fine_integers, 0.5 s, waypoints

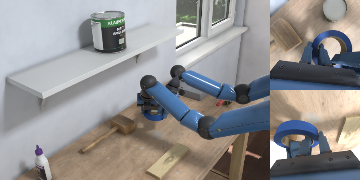R 666 145 114, 10 46 -88, -99 3 -10, 24. L 745 172 121, 32 -29 -90, -77 -63 -8, 20. Camera -33 1133 884, 59 -67 -46, -77 -64 -5
66583,14454,11352,-19068,19156,3632,2422,74481,17179,12110,26570,-12897,6399,2043

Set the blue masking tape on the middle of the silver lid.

66572,14456,11412,-19060,19155,3628,10,74459,17189,12112,26512,-12972,6398,3943
